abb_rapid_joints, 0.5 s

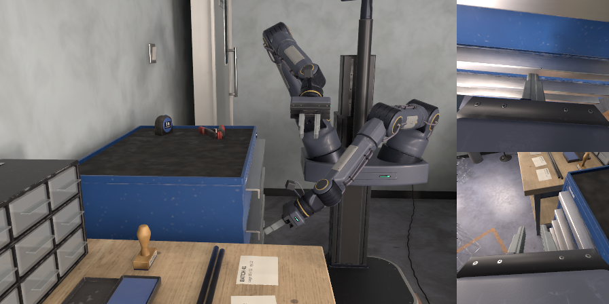R joints 20 14 28 107 98 -27 67, 582 -257 1028, 79 -9 -61, -11 -99 0, 28. L joints -36 96 0 48 65 30 70, 480 -368 695, 0 -82 -58, -100 0 0, 0. Torso joints 440. Camera 1728 -350 1252, -97 -11 -24, -11 99 -2
T_ROB_R: MoveAbsJ [19.7,14.3,28.2,107.0,97.9,-27.4,66.9], vmax, fine, tool0;
T_ROB_R: g_MoveTo 28.2;
T_ROB_L: MoveAbsJ [-36.1,96.4,0.3,47.8,65.4,30.1,69.7], vmax, fine, tool0;
T_ROB_L: g_MoveTo 0.0;
Set_torso [440.4];

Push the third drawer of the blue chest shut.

T_ROB_L: MoveAbsJ [-33.0,92.3,2.4,54.9,66.2,28.9,64.4], vmax, fine, tool0;
T_ROB_L: g_MoveTo 24.0;
